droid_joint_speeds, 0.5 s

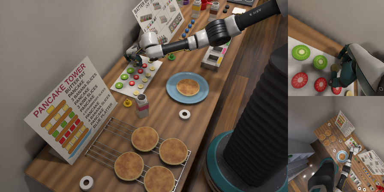R joints 35 34 37 -2 -53 55, 481 -654 882, 0 0 -100, 36 -93 0, 25, tips 16 20 106, 16 74 107, 6 44 75, -10 40 66, -22 39 60. Torso joints 455. Base. Camera 902 197 1760, -31 -55 -77, -85 53 -4

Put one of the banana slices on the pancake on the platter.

[-0.01, 0.00, 0.01, 0.00, 0.00, 0.00, 0.75, 0.000, 0.000, 0.000, 0.000, 0.000, 0.000, 0.000, 0.000, 0.000, 0.000, 0.000, 0.000, 0.000, 0.000, 0.000, 0.000, 0.000, 0.000, 0.000]
